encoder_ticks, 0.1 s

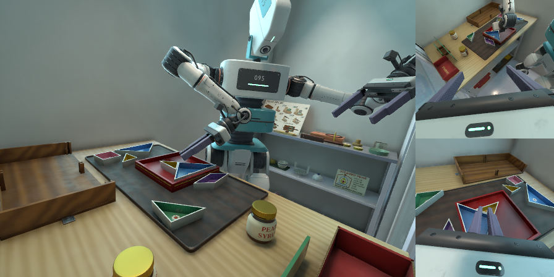R joints 97 28 -127 116 68 -110 -11, 407 -325 83, 19 -79 -58, -98 -21 -3, 15. L joints 68 54 -42 87 -65 90 -52, 502 201 281, 6 -74 -67, -100 -6 -2, 128. Torso joints 350. Camera 1070 -329 321, -96 12 -25, 10 99 9
3156,2363,606,3364,2820,796,1922,15,2825,2659,1567,3042,1306,3076,1452,128,350

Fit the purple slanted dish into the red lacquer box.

3166,2327,598,3365,2790,834,1862,15,2821,2660,1566,3043,1305,3073,1449,128,353
